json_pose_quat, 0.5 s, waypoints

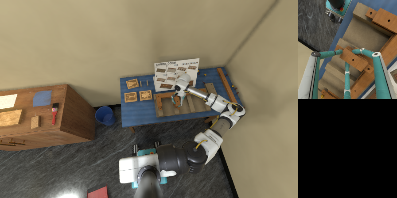R 455 -334 102, -24 1 -97, 97 -2 -24, 38, tips 0 -25 198, 22 13 199, -23 13 199. Base. Camera 40 -18 1157, 43 -5 -90, -13 -99 0
{"arm": {"position": [0.455, -0.334, 0.102], "rotation": [0.087, -0.708, -0.695, 0.084], "gripper": 0.038, "thumb": [0.000, -0.025, 0.198], "index": [0.022, 0.013, 0.199], "middle": [-0.023, 0.013, 0.199]}, "base": [0.000, 0.000, 0.000]}

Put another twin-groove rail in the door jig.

{"arm": {"position": [0.456, -0.459, 0.093], "rotation": [0.085, -0.706, -0.697, 0.087], "gripper": 0.023, "thumb": [0.000, -0.010, 0.195], "index": [0.001, 0.003, 0.192], "middle": [-0.001, 0.002, 0.192]}}
